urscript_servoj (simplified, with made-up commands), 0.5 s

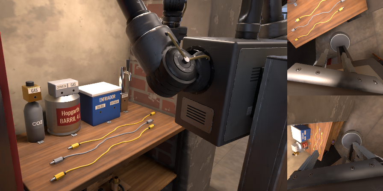R joints 170 -18 91 136 70 62 -166, 252 -355 491, 27 28 -92, -59 -71 -39, 110. L joints 140 15 -86 127 -68 47 9, 309 70 417, 0 0 -100, -42 -91 0, 42. Torso joints 789. Camera -338 617 534, 79 -53 -31, -55 -84 5
right: servoj([2.9622, -0.3169, 1.5913, 2.3685, 1.2273, 1.0853, -2.9055])
right: rq_move(0)
left: servoj([2.4450, 0.2637, -1.5051, 2.2126, -1.1872, 0.8280, 0.1517])
left: rq_move(158)
set_torso([0.789])

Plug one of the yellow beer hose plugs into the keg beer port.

right: servoj([2.9611, -0.3175, 1.5933, 2.3679, 1.2290, 1.0838, -2.9018])
left: servoj([2.3863, 0.3185, -1.5580, 2.2710, -1.2108, 0.7098, 0.2869])
